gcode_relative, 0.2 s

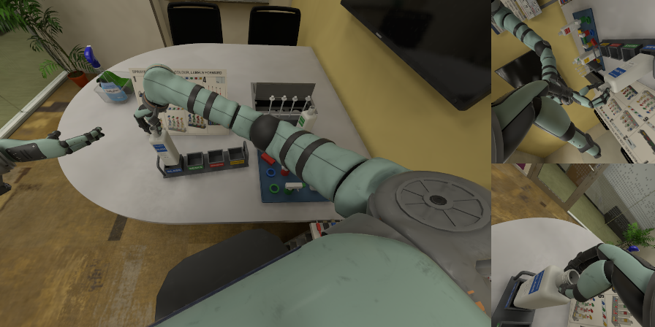R 582 83 236, 0 0 -100, 62 79 0, 17, tips 13 23 104, 20 52 105, 5 53 105. L 516 225 341, 87 -35 -34, 37 93 0, 81, tips 13 10 103, 18 -89 104, 3 -90 105. Base. Head -24 53. Camera 104 -28 649, 49 -25 -84, -40 -92 4

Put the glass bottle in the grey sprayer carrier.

T1 G91 G1 X-0.8 Y0.0 Z-1.4 A0.4 B-0.1 C2.2 S2.4
